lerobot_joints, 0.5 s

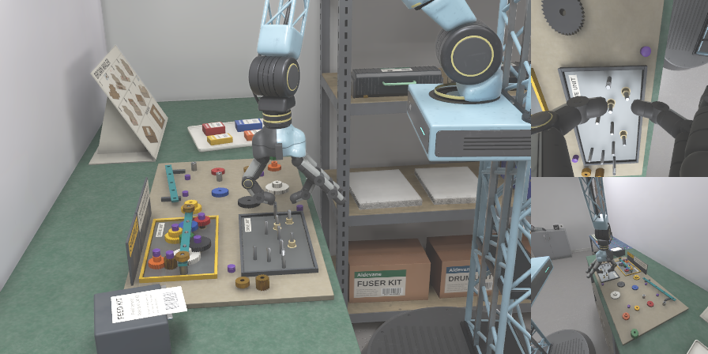R joints 4 35 37 130 -42 30 -117, 480 229 65, -4 0 -100, -100 -6 4, 31, tips 0 -28 158, 30 121 160, 0 26 160, -30 123 158. Torso joints 521. Base. Camera 407 1512 639, 8 -92 -37, -100 -7 -3
{"j1.pos": 3.7, "j2.pos": 35.0, "j3.pos": 37.1, "j4.pos": 129.6, "j5.pos": -41.8, "j6.pos": 29.8, "j7.pos": -116.8, "grip.pos": 20, "thumb_x.pos": 0.0, "thumb_y.pos": -28.0, "thumb_z.pos": 158.0, "index_x.pos": 30.3, "index_y.pos": 121.2, "index_z.pos": 160.1, "middle_x.pos": 0.0, "middle_y.pos": 25.9, "middle_z.pos": 160.5, "ring_x.pos": -30.3, "ring_y.pos": 122.9, "ring_z.pos": 158.5, "t1.pos": 521.5, "forward.pos": 0.0, "left.pos": 0.0, "turn_left.pos": 0.0}

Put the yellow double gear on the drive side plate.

{"j1.pos": 10.1, "j2.pos": 39.5, "j3.pos": 36.9, "j4.pos": 117.7, "j5.pos": -37.9, "j6.pos": 36.6, "j7.pos": -121.7, "grip.pos": 21, "thumb_x.pos": 0.0, "thumb_y.pos": -28.9, "thumb_z.pos": 158.3, "index_x.pos": 30.3, "index_y.pos": 125.5, "index_z.pos": 156.7, "middle_x.pos": 0.0, "middle_y.pos": 25.8, "middle_z.pos": 160.4, "ring_x.pos": -30.3, "ring_y.pos": 124.3, "ring_z.pos": 157.0, "t1.pos": 521.4, "forward.pos": 0.1, "left.pos": 0.0, "turn_left.pos": 0.0}
